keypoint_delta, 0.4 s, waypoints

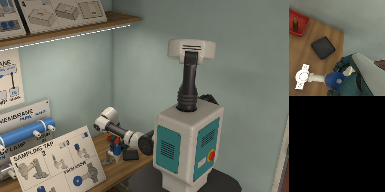R -118 1000 1551, -25 96 -12, 86 28 42, 45, tips 14 16 124, 24 76 125, 6 76 125, -10 43 56, -22 42 51. Base. Camera 1902, 1 40 91, 100 -3 0

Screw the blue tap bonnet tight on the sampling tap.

R476500520593499426503501502t500500500i500501500m500501500r500498507l500498504 B501500500
